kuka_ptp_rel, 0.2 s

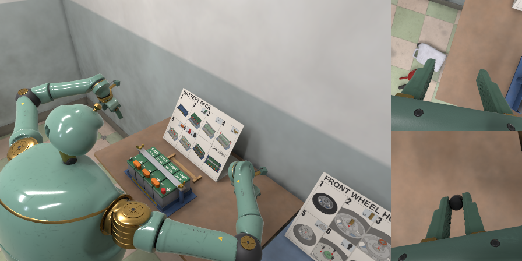R joints 88 73 -77 107 -138 92 26, 542 -420 882, 33 -10 -94, -31 -95 0, 18. L joints 119 60 -95 107 -128 102 5, 562 316 990, 34 5 -94, -17 -98 -12, 60. Torso joints 228. Base. Camera -185 -624 1800, 66 42 -62, 55 -84 2

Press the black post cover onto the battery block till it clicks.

R: PTP_REL {A1 3.03, A2 -1.85, A3 -0.98, A4 6.05, A5 -0.44, A6 3.38, A7 -0.15}
R: GRIP(0.1)
L: PTP_REL {A1 0.18, A2 0.07, A3 0.03, A4 0.13, A5 0.01, A6 0.15, A7 -0.03}
